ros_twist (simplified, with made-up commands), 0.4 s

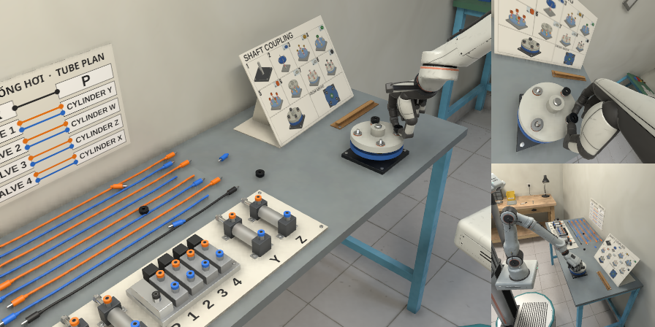R 535 29 79, 0 0 -100, 92 -40 0, 9, tips 23 43 155, 26 85 156, 9 63 99, -14 59 88, -31 57 79. Base. Camera -411 1035 880, 73 -39 -56, -50 -87 -4

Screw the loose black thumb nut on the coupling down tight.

twist: {linear: {x: 0.000, y: 0.000, z: 0.000}, angular: {x: 0.00, y: 0.00, z: 0.00}}
gripper: {position: 0.014}
thumb: {thumb_x: -0.027, thumb_y: -0.013, thumb_z: 0.004}
index: {index_x: 0.020, index_y: 0.013, index_z: 0.003}
middle: {middle_x: 0.000, middle_y: 0.000, middle_z: 0.000}
ring: {ring_x: 0.000, ring_y: 0.000, ring_z: 0.000}
little: {little_x: 0.000, little_y: 0.000, little_z: 0.000}
cmd_vel: {linear: {x: 0.000, y: 0.000}, angular: {z: 0.000}}
